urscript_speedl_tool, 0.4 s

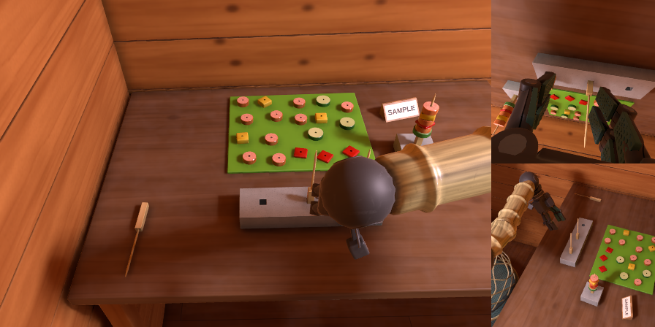R 145 571 449, 11 81 57, -98 0 18, 60. Base. Camera 725, -3 72 69, 100 4 0

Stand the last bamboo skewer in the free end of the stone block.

speedl(in_tool([0.000, 0.001, -0.001, 0.00, 0.02, 0.00]), a=5)
rq_move(119)
set_base([0.052, 0.002, 0.245])
